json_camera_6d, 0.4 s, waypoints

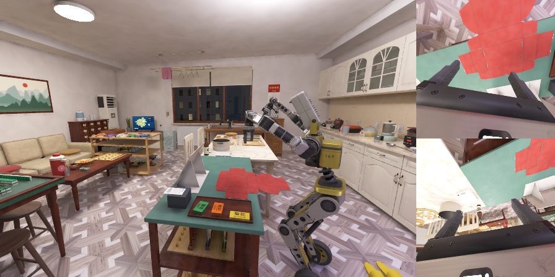R 520 -186 1705, -47 83 31, -32 17 -93, 110. L 321 17 1375, 1 98 18, -62 15 -77, 110. Base. Camera 1353, -1 -98 -18
{"right": {"position": [0.520, -0.186, 1.705], "rotation": [0.825, 0.534, -0.183, -0.319, 0.172, -0.932], "gripper": 0.110}, "left": {"position": [0.321, 0.017, 1.375], "rotation": [0.787, 0.103, -0.608, -0.617, 0.151, -0.773], "gripper": 0.110}, "base": [0.000, 0.000, 0.000]}

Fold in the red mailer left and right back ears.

{"right": {"position": [0.520, -0.187, 1.705], "rotation": [0.825, 0.535, -0.183, -0.319, 0.173, -0.932], "gripper": 0.110}, "left": {"position": [0.321, 0.017, 1.375], "rotation": [0.787, 0.103, -0.608, -0.617, 0.150, -0.773], "gripper": 0.110}, "base": [0.039, 0.004, 0.218]}
